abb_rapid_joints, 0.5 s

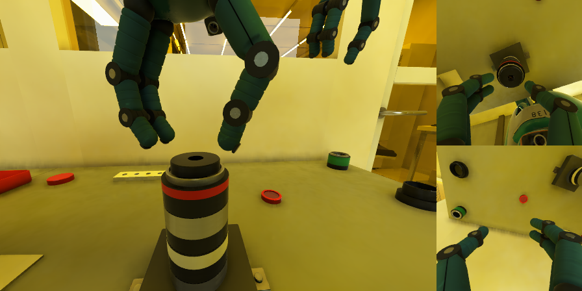R joints 109 107 -57 122 114 -99 -45, 367 -345 298, 23 0 -97, -1 100 0, 70, tips 0 -44 146, 12 43 147, -12 43 147. L joints 129 33 -81 110 -67 80 -31, 313 -65 178, 0 1 -100, -69 -72 0, 51, tips 0 35 145, 12 -33 146, -12 -34 146. Torso joints 448. Base. Camera 191 -38 193, 89 -39 -22, -40 -91 0
T_ROB_R: MoveAbsJ [109.0,107.0,-57.2,122.4,113.9,-98.8,-44.7], vmax, fine, tool0;
T_ROB_R: g_MoveTo 70.3;
T_ROB_R: Set_thumb [0.0,-44.4,145.7];
T_ROB_R: Set_index [11.5,43.2,146.5];
T_ROB_R: Set_middle [-11.5,42.8,146.5];
T_ROB_L: MoveAbsJ [129.1,32.6,-80.8,109.7,-66.8,80.3,-31.5], vmax, fine, tool0;
T_ROB_L: g_MoveTo 51.4;
T_ROB_L: Set_thumb [0.0,34.8,145.1];
T_ROB_L: Set_index [11.5,-33.3,146.2];
T_ROB_L: Set_middle [-11.5,-34.1,146.4];
Set_torso [448.5];
Set_base [0.0,0.0,0.0];

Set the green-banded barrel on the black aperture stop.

T_ROB_R: MoveAbsJ [99.6,111.5,-64.4,113.4,108.8,-91.5,-65.2], vmax, fine, tool0;
T_ROB_R: g_MoveTo 72.3;
T_ROB_R: Set_thumb [0.0,-45.5,145.6];
T_ROB_R: Set_index [11.5,44.3,146.5];
T_ROB_R: Set_middle [-11.5,43.8,146.5];
T_ROB_L: MoveAbsJ [133.1,53.0,-78.5,121.1,-61.7,84.6,-25.9], vmax, fine, tool0;
T_ROB_L: g_MoveTo 52.3;
T_ROB_L: Set_thumb [0.0,35.1,145.1];
T_ROB_L: Set_index [11.5,-33.6,146.2];
T_ROB_L: Set_middle [-11.5,-34.9,146.4];
Set_base [0.1,0.1,0.0];
